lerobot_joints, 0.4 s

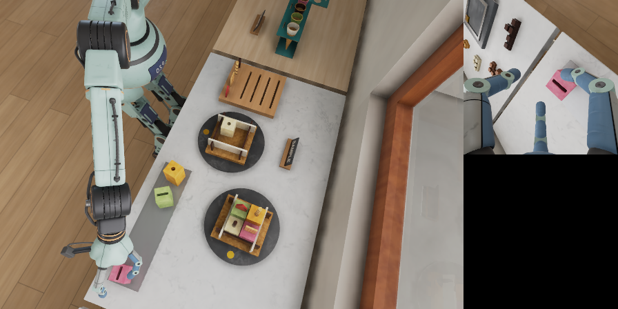R joints 62 63 47 -14 32 -147, 321 -761 939, 7 -61 -79, -9 79 -61, 69, tips 0 -42 147, 37 21 147, -37 21 146. Torso joints 281. Base. Camera 556 -676 1734, -8 40 -91, 94 34 7
{"j1.pos": 62.1, "j2.pos": 62.8, "j3.pos": 47.4, "j4.pos": -14.0, "j5.pos": 31.8, "j6.pos": -146.7, "grip.pos": 48, "thumb_x.pos": 0.0, "thumb_y.pos": -42.5, "thumb_z.pos": 146.7, "index_x.pos": 36.5, "index_y.pos": 21.1, "index_z.pos": 146.6, "middle_x.pos": -36.8, "middle_y.pos": 21.0, "middle_z.pos": 146.5, "t1.pos": 281.1, "forward.pos": 0.0, "left.pos": 0.0, "turn_left.pos": 0.0}

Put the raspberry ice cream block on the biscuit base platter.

{"j1.pos": 62.1, "j2.pos": 63.7, "j3.pos": 47.7, "j4.pos": -14.6, "j5.pos": 30.6, "j6.pos": -146.0, "grip.pos": 48, "thumb_x.pos": 0.0, "thumb_y.pos": -42.3, "thumb_z.pos": 146.7, "index_x.pos": 36.8, "index_y.pos": 21.4, "index_z.pos": 146.8, "middle_x.pos": -36.6, "middle_y.pos": 21.0, "middle_z.pos": 146.5, "t1.pos": 281.1, "forward.pos": -0.1, "left.pos": -0.1, "turn_left.pos": 0.0}
